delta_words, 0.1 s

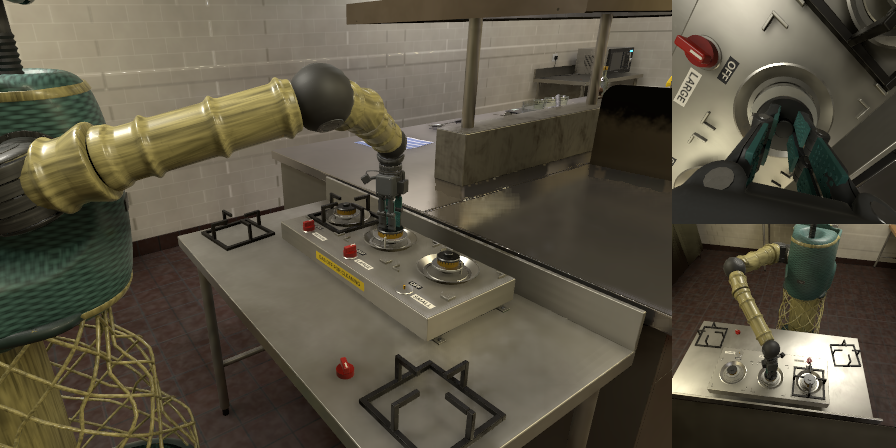R 142 513 1239, 1 100 0, 55 0 83, 22. Base. Camera 1475, -1 38 92, 100 3 0

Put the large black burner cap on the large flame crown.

R left 1 down 1 tipaway 0 open 18 B500500500
